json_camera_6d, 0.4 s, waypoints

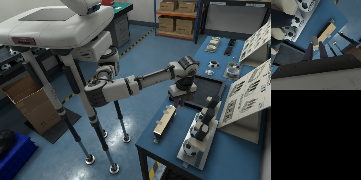R 208 69 797, 2 72 70, -95 24 -21, 21. Base. Camera 1631, -10 -74 -66
{"arm": {"position": [0.208, 0.069, 0.797], "rotation": [0.315, 0.657, -0.685, -0.949, 0.237, -0.209], "gripper": 0.021}, "base": [0.000, 0.000, 0.000]}

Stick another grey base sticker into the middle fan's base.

{"arm": {"position": [0.271, 0.058, 0.726], "rotation": [-0.201, 0.699, -0.686, -0.979, -0.163, 0.121], "gripper": 0.020}, "base": [0.000, 0.000, 0.000]}
